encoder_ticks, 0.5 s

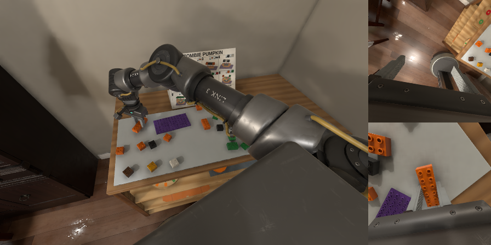R joints 94 -7 -135 49 -55 31 -153, 647 -74 42, 0 0 -100, 80 60 0, 30. L joints 146 40 -138 96 -81 39 132, 495 406 374, 0 0 -100, 0 -100 0, 110. Torso joints 688. Base. Head -30 50. Camera 117 -37 619, 56 -32 -77, -50 -87 0
3114,1963,516,2602,1420,2399,312,30,3709,2498,479,3138,1129,2493,3546,110,688,0,0,2048,1706,2617

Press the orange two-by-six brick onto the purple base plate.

3155,2220,651,2906,1349,2212,627,0,3710,2498,479,3139,1129,2493,3546,110,688,0,0,2048,1707,2617
